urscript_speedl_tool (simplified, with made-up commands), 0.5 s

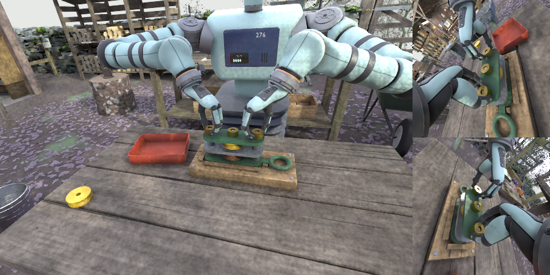R -7 256 486, -1 100 0, 67 1 -74, 21, tips 13 24 104, 18 57 105, 3 57 105. L 109 256 453, 1 100 0, 94 -1 34, 21, tips 13 -23 104, 18 -56 105, 4 -57 105. Base. Camera 377, -3 50 86, 100 7 0

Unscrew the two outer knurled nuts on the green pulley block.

right: speedl(in_tool([-0.002, -0.002, -0.001, 0.00, 0.00, -1.96]), a=5)
right: rq_move(239)
right: set_thumb([0.000, 0.005, -0.003])
right: set_index([-0.001, -0.005, -0.001])
right: set_middle([0.000, -0.002, 0.000])
left: speedl(in_tool([-0.002, -0.002, -0.001, 0.01, 0.00, -1.97]), a=5)
left: rq_move(238)
left: set_thumb([0.000, 0.003, 0.002])
left: set_index([0.000, 0.000, 0.000])
left: set_middle([0.000, 0.000, 0.000])
set_base([0.000, 0.000, 0.000])
